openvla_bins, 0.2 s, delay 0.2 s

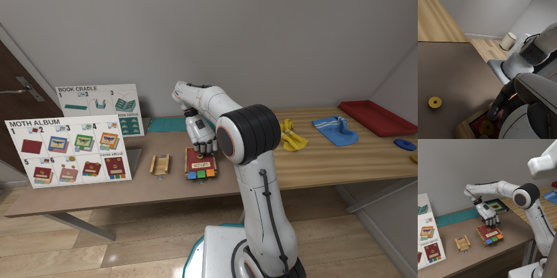R -13 55 710, 1 71 71, 57 58 -58, 17, tips 24 39 155, 24 93 156, 9 62 105, -14 58 91, -31 56 83. Base. Camera 594, 0 -71 -70

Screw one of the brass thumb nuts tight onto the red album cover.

128 125 125 128 128 128 37 128 128 128 128 128 128 128 128 128 128 128 128 128 128 128 128 128 128
